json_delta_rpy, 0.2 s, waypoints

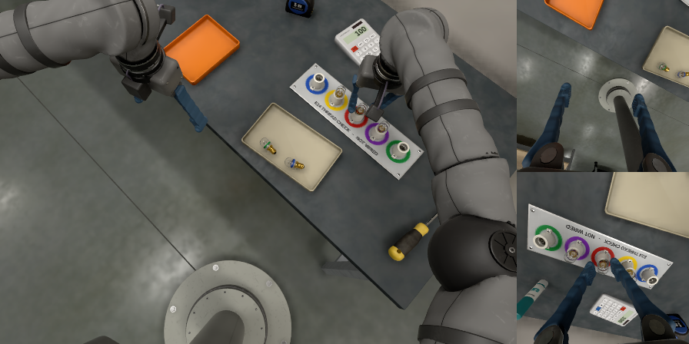R 706 -56 861, 5 1 -100, -24 97 0, 31. L 469 292 953, 0 0 -100, 0 -100 0, 124. Camera 283 3 1531, 25 12 -96, 45 -89 0

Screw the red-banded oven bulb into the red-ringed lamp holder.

{"right": {"position": {"x": 0.4, "y": 0.0, "z": 0.2}, "rotation": {"roll": 0.0, "pitch": -0.1, "yaw": 1.5}, "grip": 0.11}}
